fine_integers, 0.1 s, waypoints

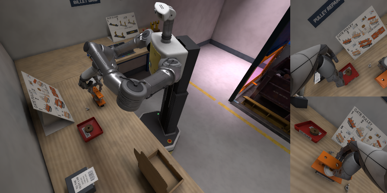R 565 -12 115, 0 0 -100, 93 37 0, 32, tips 14 24 134, 26 72 135, 8 72 135, -12 46 60. L 570 159 318, 0 0 -100, -96 -27 0, 22, tips 15 -24 122, 17 -78 124, 7 -47 80, -11 -44 71. Base. Camera 461 879 938, -22 -66 -72, -96 27 4
56471,-1155,11451,17565,26040,-50,3191,1425,2408,13374,2633,7188,13483,809,7249,13514,-1155,4625,6001,57018,15913,31797,-25005,18992,-68,2235,1532,-2385,12191,1708,-7794,12364,689,-4686,7968,-1123,-4371,7139,0,0,0

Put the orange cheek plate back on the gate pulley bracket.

56626,-1305,11459,17559,26041,-50,1719,825,5710,12275,2403,5711,12995,640,5774,12945,-1157,4605,6023,57058,15866,31779,-25005,18981,-42,2250,1530,-2389,12235,1689,-7704,12349,691,-4719,7943,-1122,-4351,7103,43,-22,-5
